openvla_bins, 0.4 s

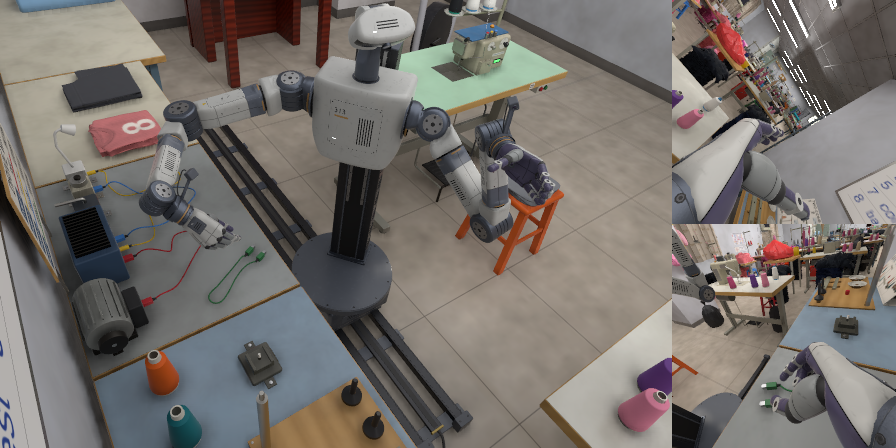R -285 26 1267, 45 20 87, 65 60 -47, 13, tips 15 27 124, 15 66 125, 7 43 74, -10 40 66, -21 39 60. L 385 -95 959, -50 48 -72, -85 -42 31, 96, tips 15 12 123, 21 -106 124, 4 -106 125, -13 -107 122, -28 -104 102. Base. Camera 1851, 8 -70 -71

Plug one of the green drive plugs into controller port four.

137 129 144 117 85 94 34 128 128 128 128 128 128 128 128 128 128 128 128 128 128 128 128 128 128 128 128 128 255 128 128 128 128 128 128 128 128 128 128 128 128 128 128 128 128 128 128
